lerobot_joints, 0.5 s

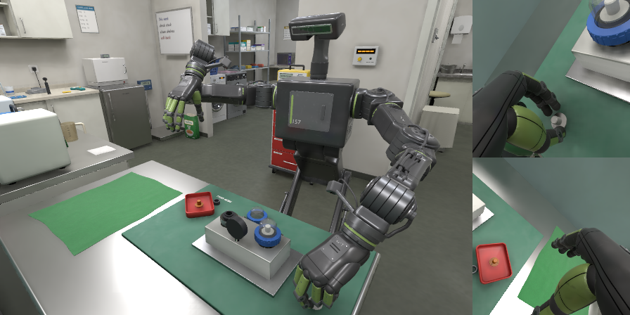R joints 95 55 -61 107 -106 97 -133, 493 -255 1079, 0 0 -100, 100 0 0, 96, tips 15 -12 123, 21 106 124, 4 106 125, -13 107 122, -28 104 102. L joints 81 24 -72 36 92 -59 -31, 701 212 856, -1 0 -100, -79 61 0, 22, tips 15 -28 125, 24 -65 125, 7 -65 126, -10 -40 66, -22 -39 59. Torso joints 337. Camera 1070 269 1289, -78 -48 -39, -52 85 -2
{"right_j1.pos": 95.5, "right_j2.pos": 55.1, "right_j3.pos": -61.2, "right_j4.pos": 107.5, "right_j5.pos": -106.1, "right_j6.pos": 97.1, "right_j7.pos": -133.1, "right_grip.pos": 100, "right_thumb_x.pos": 14.9, "right_thumb_y.pos": -12.0, "right_thumb_z.pos": 123.1, "right_index_x.pos": 21.1, "right_index_y.pos": 105.6, "right_index_z.pos": 124.2, "right_middle_x.pos": 3.9, "right_middle_y.pos": 106.3, "right_middle_z.pos": 125.3, "right_ring_x.pos": -12.6, "right_ring_y.pos": 106.7, "right_ring_z.pos": 121.6, "right_little_x.pos": -28.2, "right_little_y.pos": 104.4, "right_little_z.pos": 102.2, "left_j1.pos": 80.6, "left_j2.pos": 23.5, "left_j3.pos": -71.9, "left_j4.pos": 36.4, "left_j5.pos": 92.0, "left_j6.pos": -58.8, "left_j7.pos": -31.4, "left_grip.pos": 23, "left_thumb_x.pos": 15.4, "left_thumb_y.pos": -28.1, "left_thumb_z.pos": 124.8, "left_index_x.pos": 23.5, "left_index_y.pos": -65.0, "left_index_z.pos": 125.2, "left_middle_x.pos": 6.6, "left_middle_y.pos": -64.8, "left_middle_z.pos": 125.8, "left_ring_x.pos": -9.9, "left_ring_y.pos": -40.5, "left_ring_z.pos": 65.7, "left_little_x.pos": -21.7, "left_little_y.pos": -39.3, "left_little_z.pos": 59.1, "t1.pos": 337.1}

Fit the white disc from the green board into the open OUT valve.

{"right_j1.pos": 95.5, "right_j2.pos": 55.1, "right_j3.pos": -61.2, "right_j4.pos": 107.5, "right_j5.pos": -106.1, "right_j6.pos": 97.1, "right_j7.pos": -133.1, "right_grip.pos": 100, "right_thumb_x.pos": 14.9, "right_thumb_y.pos": -12.0, "right_thumb_z.pos": 123.1, "right_index_x.pos": 21.1, "right_index_y.pos": 105.6, "right_index_z.pos": 124.3, "right_middle_x.pos": 3.9, "right_middle_y.pos": 106.3, "right_middle_z.pos": 125.3, "right_ring_x.pos": -12.6, "right_ring_y.pos": 106.7, "right_ring_z.pos": 121.6, "right_little_x.pos": -28.2, "right_little_y.pos": 104.3, "right_little_z.pos": 102.2, "left_j1.pos": 80.3, "left_j2.pos": 23.3, "left_j3.pos": -71.8, "left_j4.pos": 36.0, "left_j5.pos": 92.0, "left_j6.pos": -58.6, "left_j7.pos": -31.7, "left_grip.pos": 10, "left_thumb_x.pos": 15.4, "left_thumb_y.pos": -35.1, "left_thumb_z.pos": 124.6, "left_index_x.pos": 23.5, "left_index_y.pos": -59.3, "left_index_z.pos": 125.3, "left_middle_x.pos": 6.6, "left_middle_y.pos": -57.6, "left_middle_z.pos": 125.6, "left_ring_x.pos": -10.0, "left_ring_y.pos": -40.5, "left_ring_z.pos": 65.9, "left_little_x.pos": -21.5, "left_little_y.pos": -39.3, "left_little_z.pos": 59.1, "t1.pos": 337.1}
